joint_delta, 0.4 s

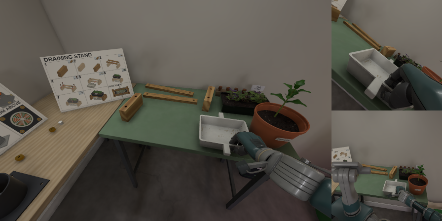R joints 79 56 -91 127 29 -44 65, 517 -32 38, 29 25 -92, 80 47 38, 0, tips 15 40 124, 20 54 126, 4 52 124, -12 49 122, -26 49 108. Torso joints 550. Base. Head 31 40. Camera 125 41 481, 65 40 -64, 52 -85 0

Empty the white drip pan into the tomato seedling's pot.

R500500501500499500501506t500495500i500506500m500505500r501506500l499506500 B500500500
